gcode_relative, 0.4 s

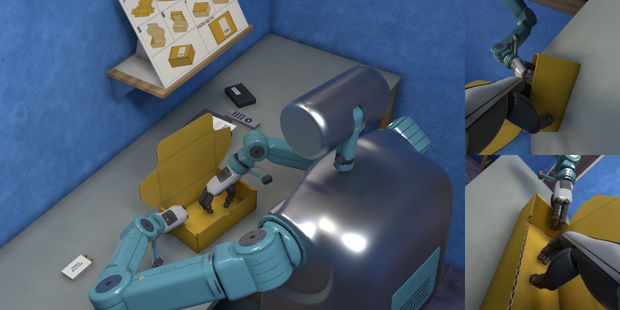R 473 -46 869, 10 0 -99, 38 93 4, 33, tips 15 24 125, 22 72 125, 5 71 125. L 506 100 889, 53 -30 -79, 17 95 -25, 15, tips 16 -32 123, 22 -64 125, 3 -61 126. Base. Camera -431 811 2138, 53 -54 -65, -71 -70 -1

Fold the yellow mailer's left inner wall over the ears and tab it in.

T1 G91 G1 X0.0 Y0.0 Z0.0 A0.0 B0.0 C0.0 S35.5
T1 M100 (thumb) 0.7 -1.0 -0.6
T2 G91 G1 X-0.2 Y-2.0 Z-1.3 A5.8 B-0.1 C3.8 S0.4
T2 M100 (thumb) 0.5 -4.2 -2.9
T2 M100 (index) -0.6 2.5 -1.1
T2 M100 (middle) 0.0 1.4 -1.1
